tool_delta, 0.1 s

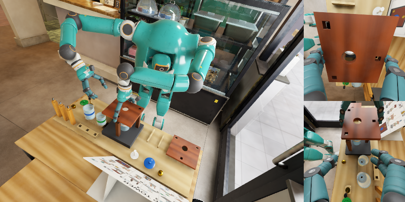R -206 511 601, 64 73 -24, -35 -1 -94, 81, tips 0 -50 146, 12 48 147, -12 48 147. L -62 550 514, 0 100 0, -43 0 -90, 126, tips 0 80 142, 12 -77 144, -12 -77 144. Base. Camera 751, 10 67 74, 99 -15 0

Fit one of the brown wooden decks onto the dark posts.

R500500500500500500501t500500500i500500500m500500500 L500500506500500500499t500476508i500518506m500517506 B500500500
